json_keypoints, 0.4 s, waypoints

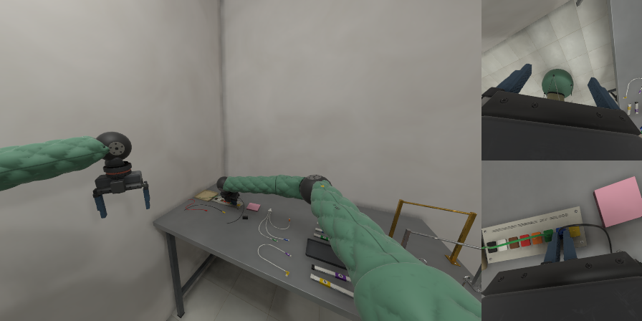R 1036 -412 32, 31 -43 -85, -79 -61 2, 8. L 733 99 295, 0 0 -100, 0 -100 0, 110. Camera 151 -41 593, 87 -41 -27, -43 -90 0
{"right": {"points": [998.8, -360.4, 133.7, 1046.7, -403.5, 31.5, 1024.4, -420.7, 32.2]}, "left": {"points": [733.2, 98.8, 414.6, 732.9, 34.1, 294.4, 732.9, 164.1, 294.7]}}

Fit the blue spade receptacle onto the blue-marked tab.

{"right": {"points": [998.0, -360.4, 135.0, 1051.0, -399.4, 32.6, 1018.3, -424.6, 33.5]}, "left": {"points": [733.1, 98.9, 414.4, 732.8, 34.1, 294.3, 732.8, 164.1, 294.5]}}
